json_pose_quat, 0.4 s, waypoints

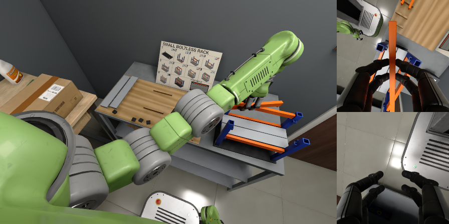R 158 -221 516, -1 -21 -98, -31 93 -19, 40, tips 18 -28 147, 18 28 147, -18 28 147, -18 -28 147. L 567 -146 1139, -1 2 -100, 91 41 -1, 7, tips 18 10 146, 18 -13 146, -18 -12 146, -18 11 146. Base. Head 20 55. Camera 101 23 1626, 54 20 -82, 34 -94 0
{"right": {"position": [0.158, -0.221, 0.516], "rotation": [0.021, 0.157, -0.982, 0.101], "gripper": 0.040, "thumb": [0.018, -0.028, 0.147], "index": [0.018, 0.028, 0.147], "middle": [-0.018, 0.028, 0.147], "ring": [-0.018, -0.028, 0.147]}, "left": {"position": [0.567, -0.146, 1.139], "rotation": [0.009, -0.542, -0.840, -0.003], "gripper": 0.007, "thumb": [0.018, 0.010, 0.146], "index": [0.018, -0.013, 0.146], "middle": [-0.018, -0.012, 0.146], "ring": [-0.018, 0.011, 0.146]}, "base": [0.000, 0.000, 0.000], "head": [0.348, 0.958]}

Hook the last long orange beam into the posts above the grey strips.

{"left": {"position": [0.522, -0.228, 1.135], "rotation": [0.001, -0.672, -0.740, 0.002], "gripper": 0.000, "thumb": [0.018, -0.015, 0.130], "index": [0.018, 0.025, 0.122], "middle": [-0.018, 0.024, 0.123], "ring": [-0.018, -0.024, 0.124]}}
